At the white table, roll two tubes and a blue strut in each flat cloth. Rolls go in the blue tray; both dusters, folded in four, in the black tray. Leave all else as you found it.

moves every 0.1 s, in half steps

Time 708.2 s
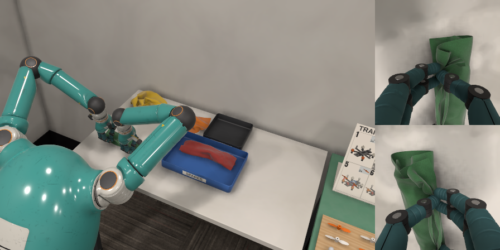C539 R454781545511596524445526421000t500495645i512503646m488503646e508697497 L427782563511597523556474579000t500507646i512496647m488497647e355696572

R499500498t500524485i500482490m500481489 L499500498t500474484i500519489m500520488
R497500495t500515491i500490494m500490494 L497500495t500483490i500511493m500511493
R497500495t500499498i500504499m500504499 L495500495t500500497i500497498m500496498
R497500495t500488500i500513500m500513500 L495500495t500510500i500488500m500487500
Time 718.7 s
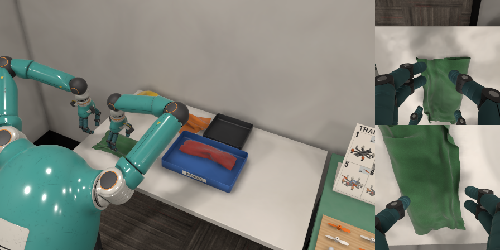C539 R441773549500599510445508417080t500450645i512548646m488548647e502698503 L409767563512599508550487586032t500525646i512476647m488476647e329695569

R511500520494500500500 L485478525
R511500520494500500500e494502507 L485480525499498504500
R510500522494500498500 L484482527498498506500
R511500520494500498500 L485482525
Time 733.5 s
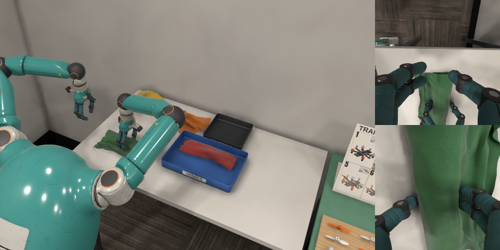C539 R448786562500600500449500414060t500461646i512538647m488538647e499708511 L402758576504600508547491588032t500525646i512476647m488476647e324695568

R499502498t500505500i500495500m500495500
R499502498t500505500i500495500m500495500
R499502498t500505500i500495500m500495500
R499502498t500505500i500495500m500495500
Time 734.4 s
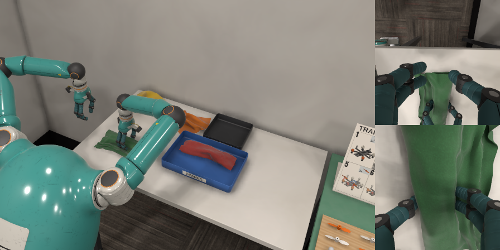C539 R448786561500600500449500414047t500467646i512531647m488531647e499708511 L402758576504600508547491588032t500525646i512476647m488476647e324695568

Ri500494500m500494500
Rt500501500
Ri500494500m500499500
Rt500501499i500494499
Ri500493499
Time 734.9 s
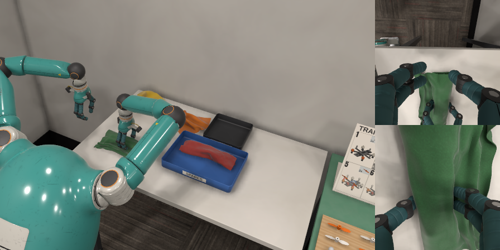C539 R447786561500600500449500414047t500465646i512529647m488530647e499708511 L402758576504600508547491588032t500525646i512476647m488476647e324695568

Rt500504499i500496499m500497499
Rt500509499i500494499m500493499
Rt500513498i500491498m500491498
Rt500514498i500490498m500490498
Rt500513497
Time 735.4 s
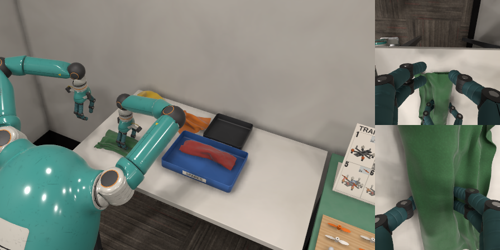C539 R447786561500600500449500414046t500465646i512529647m488529647e499708511 L402758576504600508547491588032t500525646i512476647m488476647e324695568

hold
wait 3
R500504500498500499500
R500506500496500501500
R500506500495500503500
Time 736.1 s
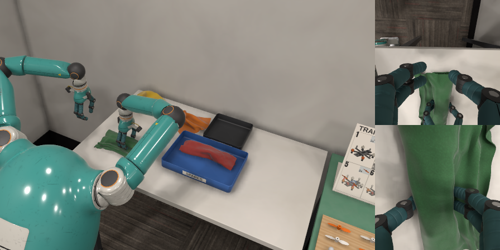C539 R447786561499600498449498414046t500465645i512529647m488529647e499708511 L402758576504600508547491588032t500525646i512476647m488476647e324695568

R500506500495500503500
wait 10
R501504498
R501502498
R501500498
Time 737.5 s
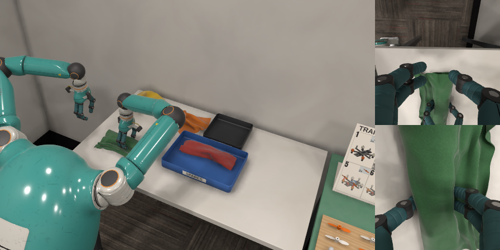C539 R448786561499600497449497414046t500466645i512529647m488529647e499709511 L402758576504600508547491588032t500525646i512476647m488476647e324695568

R500498500
R500496500
R498494499
R500492500
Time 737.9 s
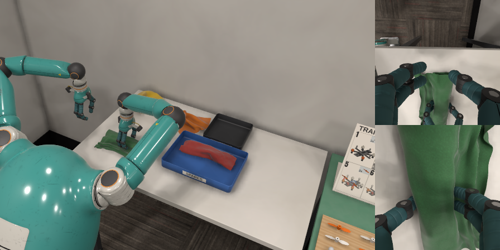C539 R448785561498600496449496414046t500466645i512529647m488529647e499709511 L402758576504600508547491588032t500525646i512476647m488476647e324695568

R500492500
R500492500
R500494500
R500494500
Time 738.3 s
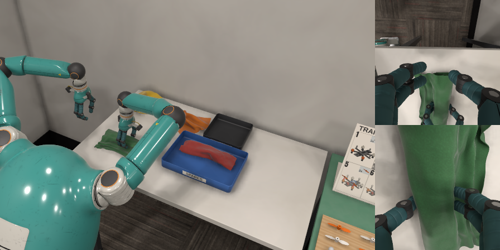C539 R448784561498600497449496414046t500466645i512529647m488529647e499708511 L402758576504600508547491588032t500525646i512476647m488476647e324695568

R500494500
R500494500
R500496500
R500496500
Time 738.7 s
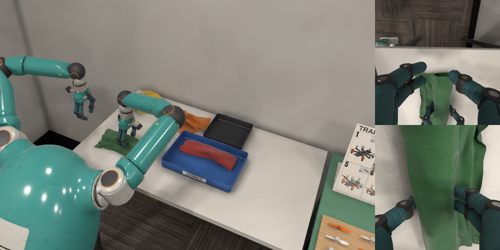C539 R448783561498600497449496414046t500466645i512529647m488529647e499708511 L402758576504600508547491588032t500525646i512476647m488476647e324695568

hold
hold
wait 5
R500496500
R499492502
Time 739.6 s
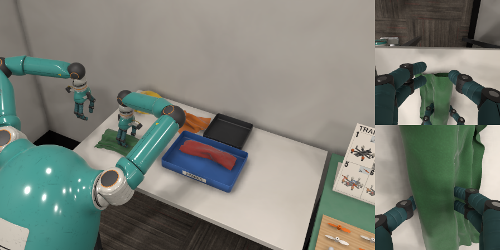C539 R448782561498600496449496414046t500466645i512529647m488529647e499708511 L402758576504600508547491588032t500525646i512476647m488476647e324695568

R499486502
R500486500
R502486501
R502484501502500499500
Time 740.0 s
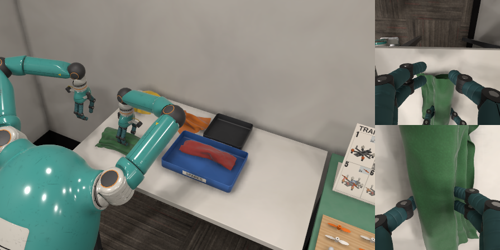C539 R448779561498600497449496414046t500466645i512529647m488529647e499707510 L402758576504600508547491588032t500525646i512476647m488476647e324695568

R501482502
R501482502e497488497
R501482502e497486495
R501482502
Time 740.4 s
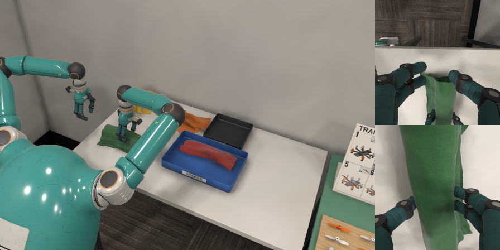C539 R448776561499600498449498414046t500466645i512529647m488529647e499704509 L402758576504600508547491588032t500525646i512476647m488476647e324695568

R501482502
R501480502
R503480503502498499500
R503480503
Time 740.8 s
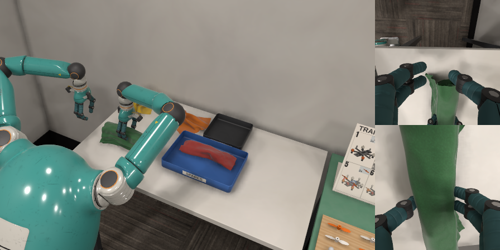C539 R449772562500600499449499414046t500466645i512529647m488529647e499703509 L402758576504600508547491588032t500525646i512476647m488476647e324696568

R503480503
R504480501
R504482501
R506482502
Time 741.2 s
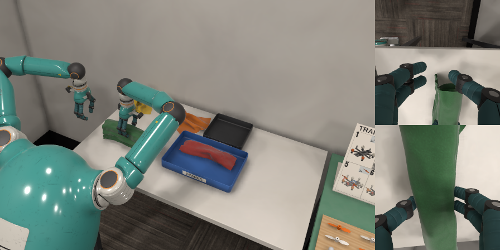C539 R449768562500600499449499414046t500466645i512529647m488529647e499701508 L402758576504600508547491588032t500525646i512476647m488476647e324696568

R507482504
R508482502
R506482502502500499500
R508484502e500486492
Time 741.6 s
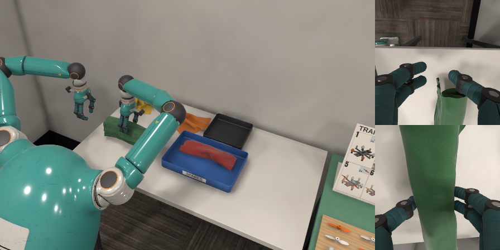C539 R451764563500600499449499414046t500466645i512529647m488529647e499700507 L402758576504600508547491588032t500525646i512476647m488476647e324696568

R508486500
R508486500
R508486502
R508488502
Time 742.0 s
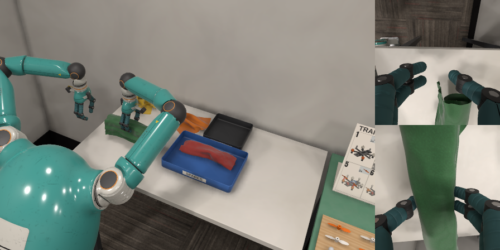C539 R453761563500600500449500414046t500466645i512529647m488529647e499698506 L402758576504600508547491588032t500525646i512476647m488476647e324695568

R506490500500498500500
R506490500
hold
hold
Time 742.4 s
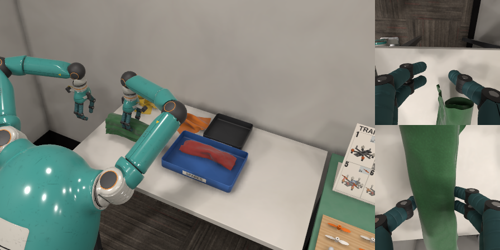C539 R454760563500600500450500413046t500466645i512529647m488529647e500698505 L402758576504600508547491588032t500525646i512476647m488476647e324695568

hold
hold
hold
hold
hold
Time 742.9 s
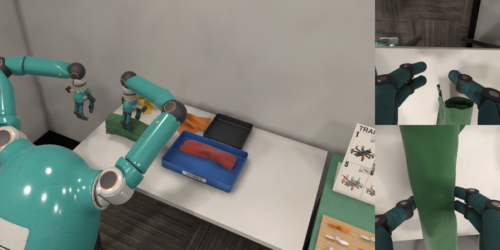C539 R454760563500600500450500413046t500466645i512529647m488529647e500698505 L402758576504600508547491588032t500525646i512476647m488476647e324695568

hold
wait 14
R509498498
R518498497
R524498494
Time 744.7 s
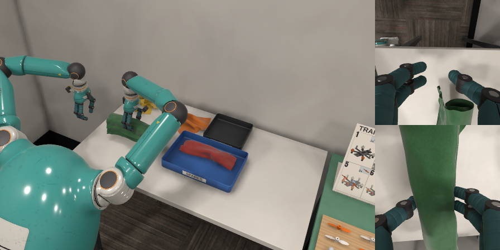C539 R455760563500600500450500413046t500466645i512529647m488529647e501698504 L402758576504600508547491588032t500525646i512476647m488476647e324695568

R525498493
R527498491
R529498492
R532498490e516496480
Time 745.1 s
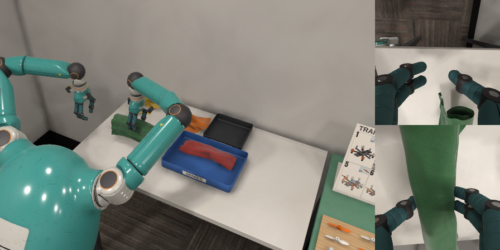C539 R461759561500600500450500413046t500466645i512529647m488529647e505699501 L402758576504600508547491588032t500525646i512476647m488476647e324695568

R534498491
R534496491
R536496490
R537496488
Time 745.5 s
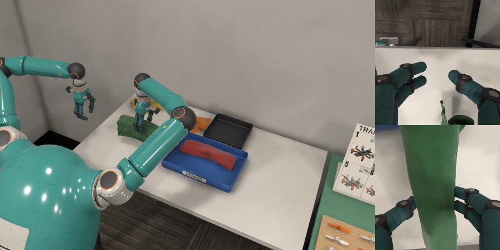C539 R469759559500600500450500413046t500466645i512529647m488529647e509699496 L402758576504600508547491588032t500525646i512476647m488476647e324696568

R539498488500498500500
R539498488
R539498486e518498474
R542498485
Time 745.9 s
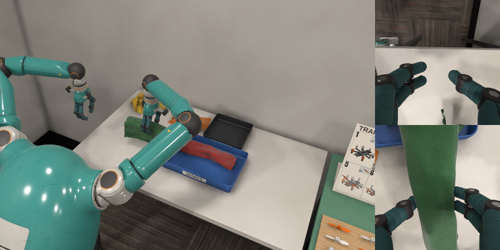C539 R477758556500600500451500413046t500466645i512529647m488529647e513700491 L402758576504600508547491588032t500525646i512476647m488476647e324696568

R542498485
R544500485
R544498485
R544498483
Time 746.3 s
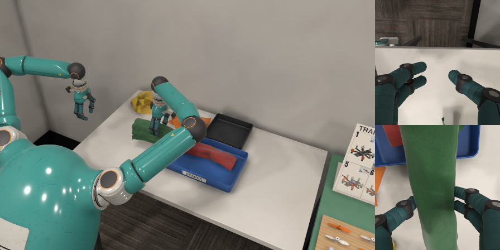C539 R486758553500600500451500413046t500466645i512529647m488529647e517701485 L402758576504600508547491588032t500525646i512476647m488476647e324695568

R544498483501498498500
R545500482e515502471
R547500482e515502469
R547500482e515504471
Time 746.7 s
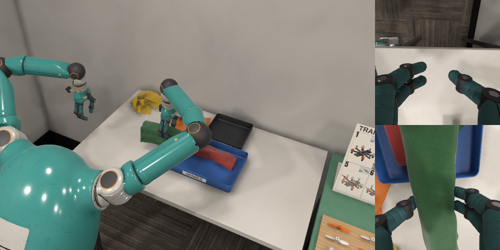C539 R496758549500600500452500412046t500466645i512529647m488529647e521702479 L402758576504600508547491588032t500525646i512476647m488476647e324696568

R547500482e515506471
R547500480e512504472
R547498482
R545498482
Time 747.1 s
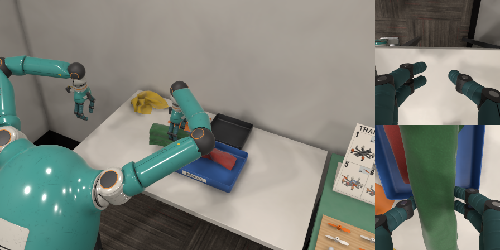C539 R506758545500600500452501412046t500466645i512529647m488529647e524703473 L402758576504600508547491588032t500525646i512476647m488476647e324695568

R545500482
R545500482
R542500483500498500500
R540500484
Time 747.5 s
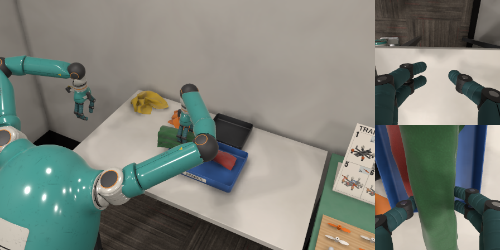C539 R516758541500600500452501412046t500466645i512529647m488529647e526705468 L402758576504600508547491588032t500525646i512476647m488476647e324695568

R538500484
R536500483
R535500485
R533500487
